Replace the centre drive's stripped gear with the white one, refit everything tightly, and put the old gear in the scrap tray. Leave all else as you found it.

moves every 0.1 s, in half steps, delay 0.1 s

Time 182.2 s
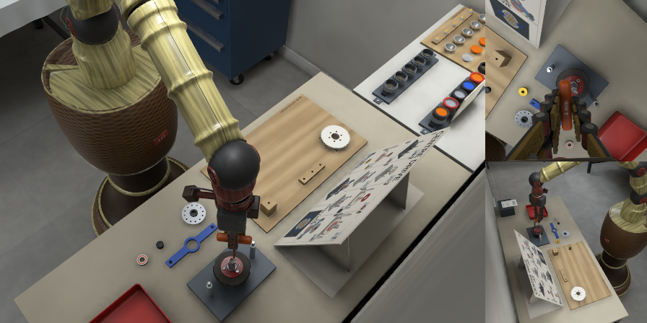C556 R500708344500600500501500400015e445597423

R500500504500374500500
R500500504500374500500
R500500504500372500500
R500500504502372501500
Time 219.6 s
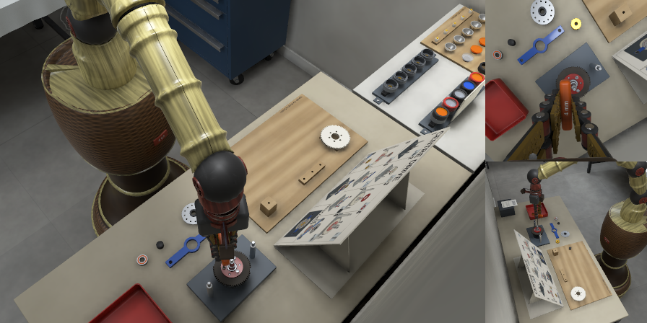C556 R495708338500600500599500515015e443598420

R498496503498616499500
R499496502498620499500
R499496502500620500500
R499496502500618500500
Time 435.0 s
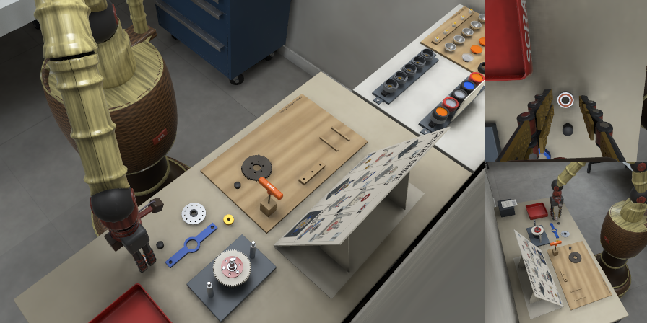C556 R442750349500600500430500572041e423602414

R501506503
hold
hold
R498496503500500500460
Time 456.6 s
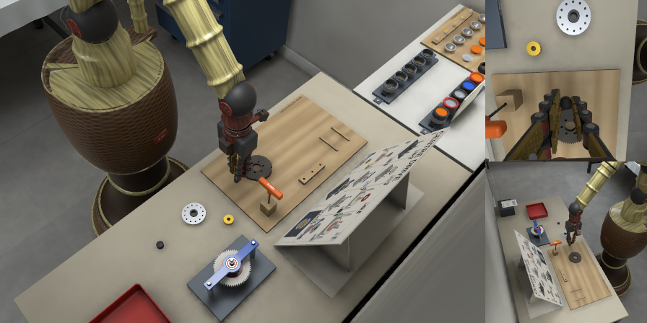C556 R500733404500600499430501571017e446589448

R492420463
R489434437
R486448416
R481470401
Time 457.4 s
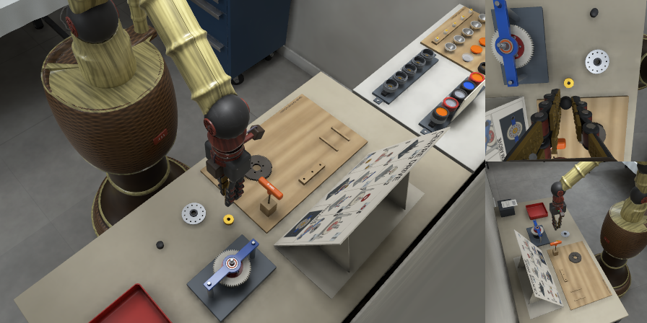C556 R496715373500600501430499571017e440587440

R544498410
R565506429
R567516448
R551528470
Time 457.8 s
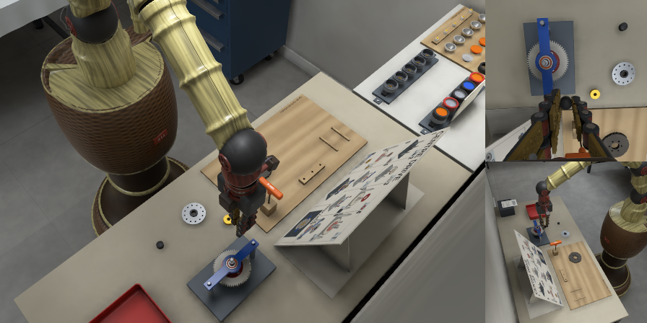C556 R505716355499600501429499571017e447595428

R530538486
R512534496
R502524501
R499510502
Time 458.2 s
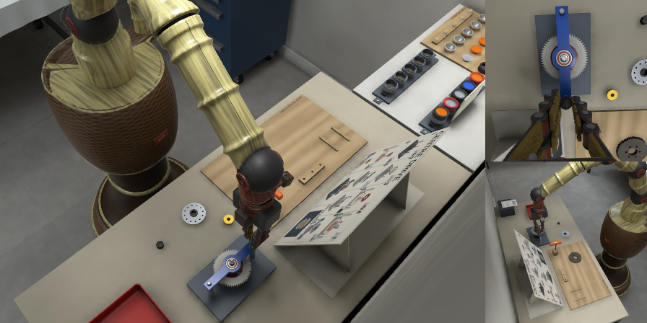C556 R511723351499600500429500571017e453602422

hold
hold
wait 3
R500496504
hold
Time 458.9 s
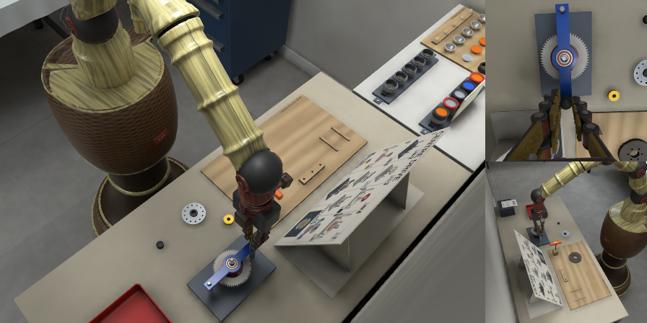C556 R511725352500600500429500571017e453603422

hold
hold
R499498502
R499500502
R498502503
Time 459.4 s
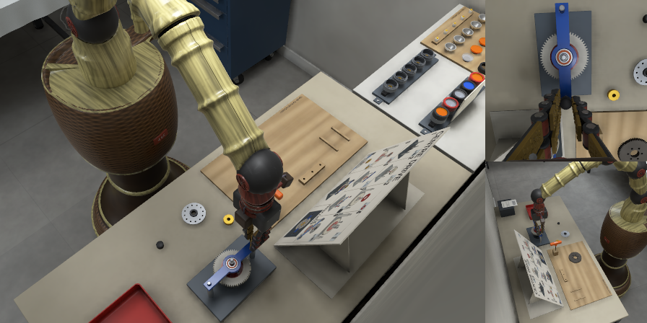C556 R511725352500600500429500571017e453603422

R498506503
R499508502
R499510502
R499508502
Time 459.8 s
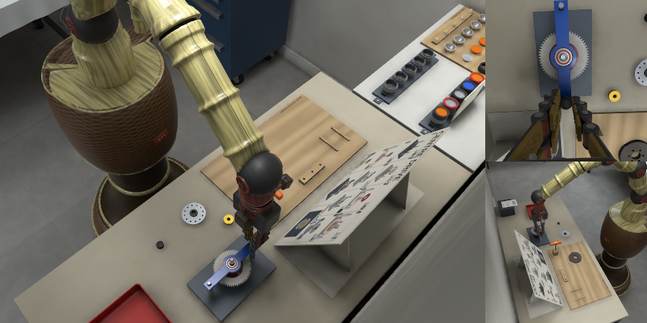C556 R511727352500600500429500571017e454604422

R499510502
R499508502
R498508503
R498510503
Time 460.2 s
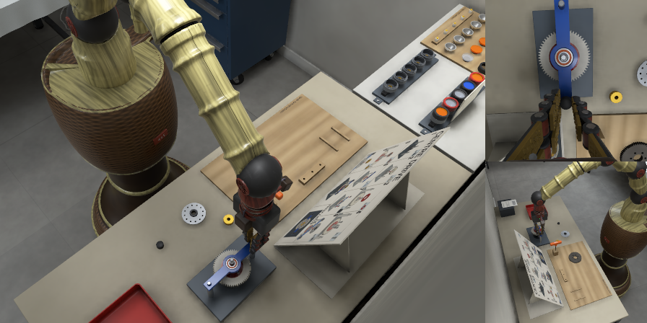C556 R511728352500600500429500571017e454605421

hold
hold
R498500503
R498494503
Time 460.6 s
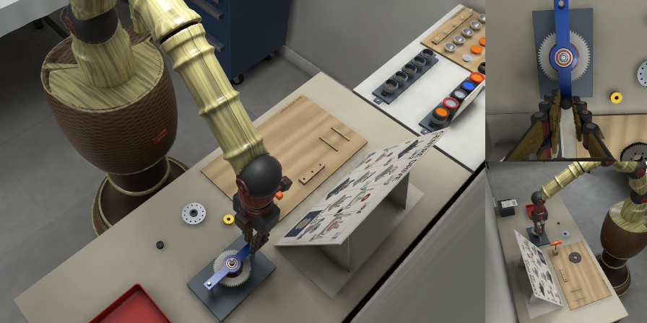C556 R511728352500600500429500571017e455605421

R498492503
hold
hold
R498492503500500500513
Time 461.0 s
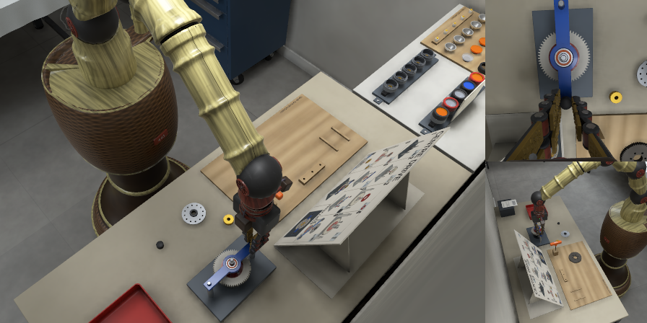C556 R511728352500600500429500571017e454604421

hold
hold
hold
R499496502
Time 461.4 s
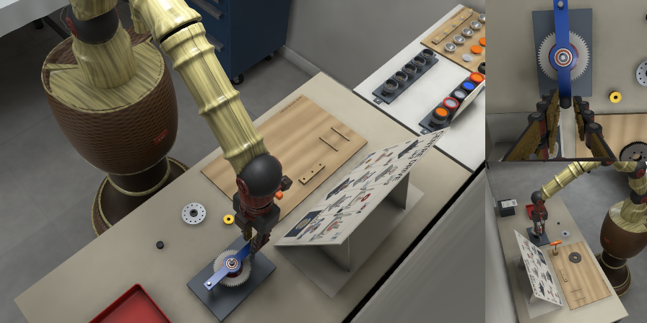C556 R511728352500600500429500571030e454604422

hold
R500488500
R499472502
R487460513
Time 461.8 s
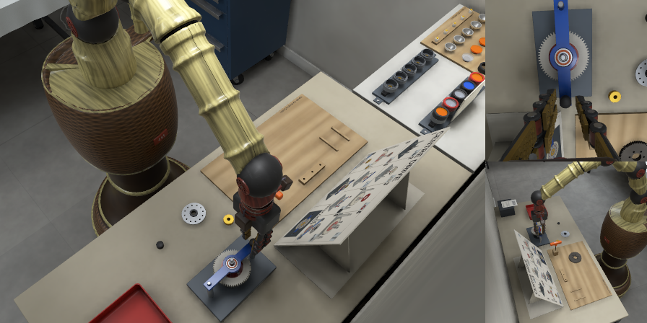C556 R511726352500600500429500571030e454603422

R465464537500500500503
R436484547
R412506540
R395524522
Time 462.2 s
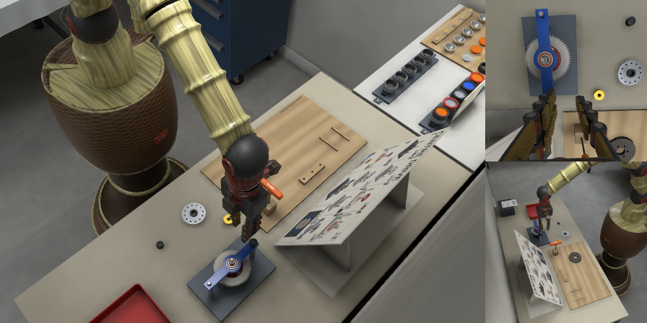C556 R502722358500600499429500571033e449597427

R390530507
R388530499
R388528499
R388528499
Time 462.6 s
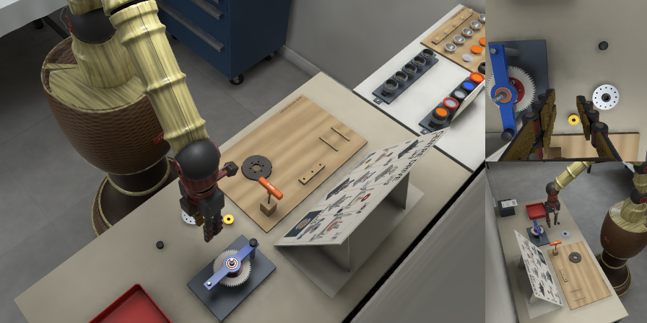C556 R480729360500600500429500571033e439593429

R388528499
R395530499
R408534500
R434540500499502502500
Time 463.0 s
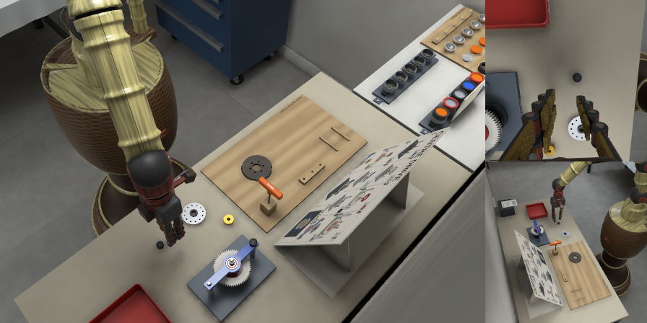C556 R456737360500600500429500571033e428593427

R465550500
R489550503
R500536504
R501518503
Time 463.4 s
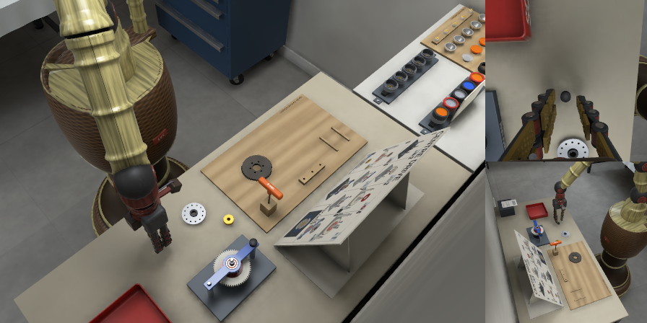C556 R451746359500600500430500572033e427596422

hold
hold
hold
hold
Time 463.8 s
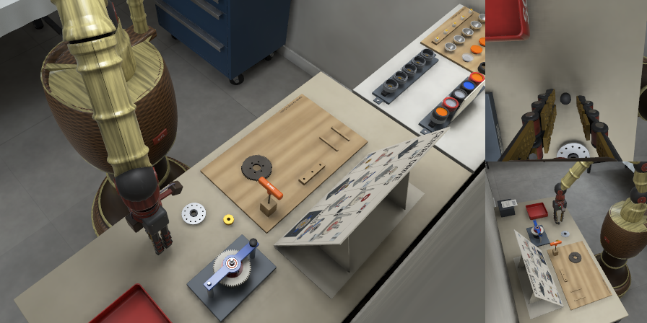C556 R451747359500600500430500572033e428598421

R501508503
R501520503
R501524503
R499516502
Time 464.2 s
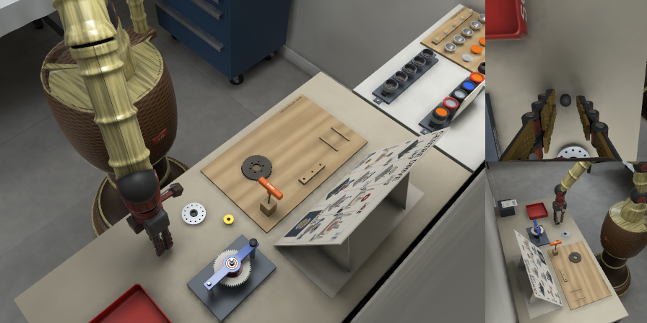C556 R451750359500600500430500571033e428599420

R498506503
R500500504
hold
R501496503500500500467
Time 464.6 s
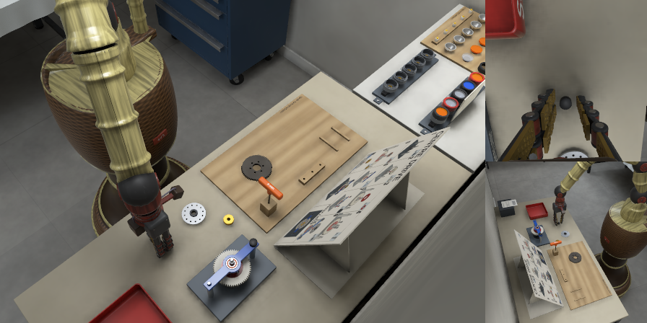C556 R452752360500600500430500571033e429600419

hold
hold
hold
hold
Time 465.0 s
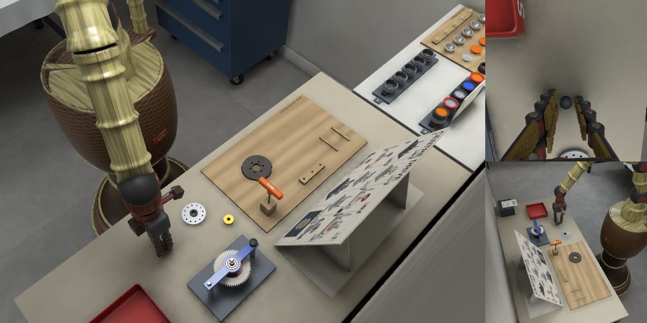C556 R452752359500600500430500571019e429600419

hold
hold
hold
hold
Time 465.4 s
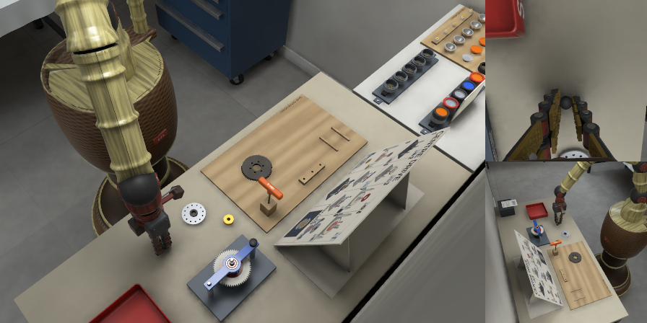C556 R452752359500600500430500572017e429600419

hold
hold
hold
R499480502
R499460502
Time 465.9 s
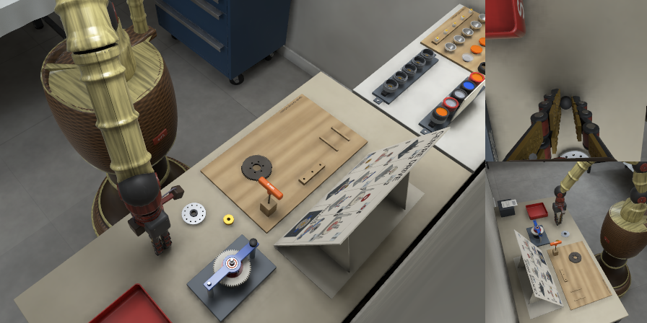C556 R452752360500600500430500571017e429600419

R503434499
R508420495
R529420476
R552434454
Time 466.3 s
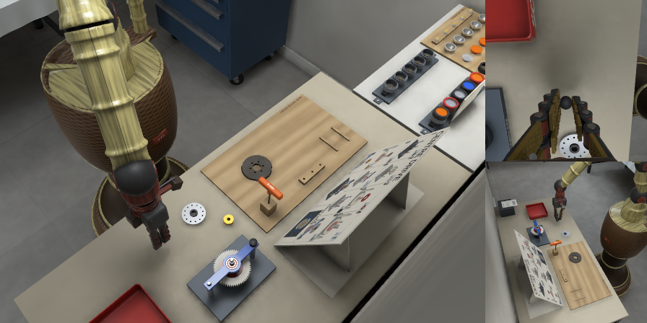C556 R454737358500600499430501571018e427593425

R570448435
R579458429
R581458430
R579458433499498497500
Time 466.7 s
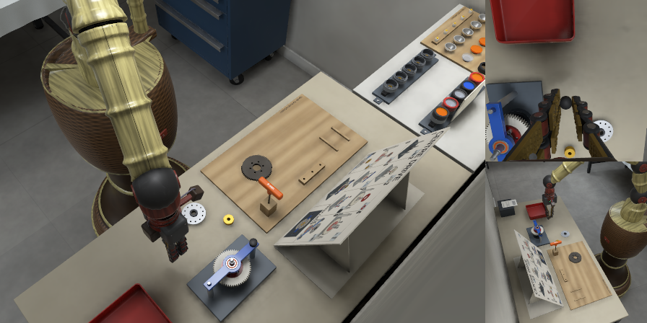C556 R467729345499600501430499571018e432596421

R575458436
R567464440
R556480450
R544496463
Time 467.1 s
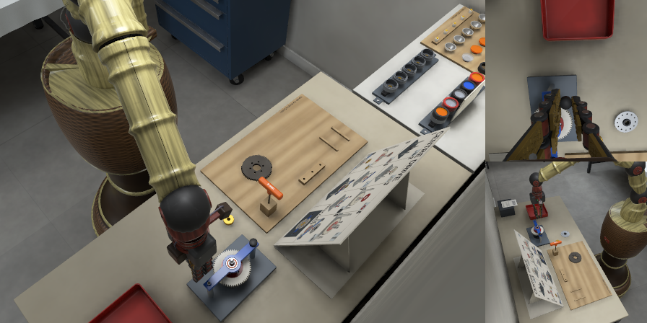C556 R482722331500600501429499571017e439602414

R526512481
R510516495
hold
R498500503
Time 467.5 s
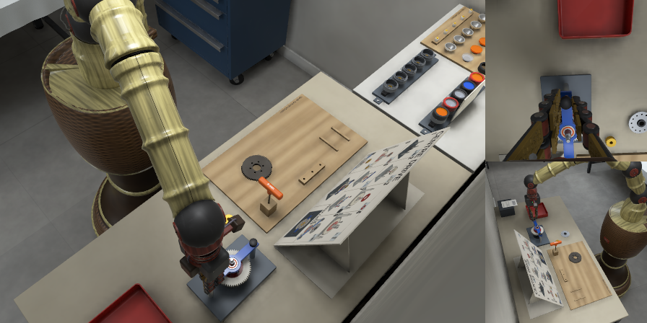C556 R486725327500600501429500571017e443607409

hold
hold
hold
hold
